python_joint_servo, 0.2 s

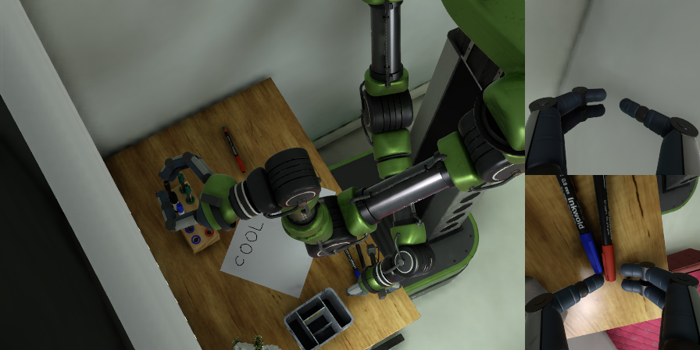R joints -76 24 52 -41 -77 -84, 272 267 2, 0 0 -100, -99 17 0, 20, tips 0 -19 130, 12 18 131, -12 18 131. L joints -7 50 124 -1 -107 -86, 660 72 708, 66 -70 -27, 64 71 -30, 17, tips 0 18 130, 12 -16 131, -12 -16 131. Torso joints 677. Base. Camera 680 572 1962, -14 -33 -93, -91 40 -1
right.servo_j([-1.335, 0.421, 0.916, -0.720, -1.348, -1.463])
right.gripper.move(0.020)
right.move_thumb(0.000, -0.019, 0.130)
right.move_index(0.012, 0.018, 0.131)
right.move_middle(-0.012, 0.018, 0.131)
left.servo_j([-0.114, 0.867, 2.160, -0.022, -1.867, -1.506])
left.gripper.move(0.017)
left.move_thumb(0.000, 0.018, 0.130)
left.move_index(0.012, -0.016, 0.131)
left.move_middle(-0.012, -0.016, 0.131)
torso.move(0.677)
base.move(0.000, 0.000, 0.000)

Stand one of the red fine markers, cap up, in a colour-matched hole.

right.servo_j([-1.333, 0.369, 0.997, -0.715, -1.369, -1.484])
right.move_thumb(0.000, -0.019, 0.129)
left.servo_j([-0.114, 0.867, 2.159, -0.022, -1.866, -1.506])
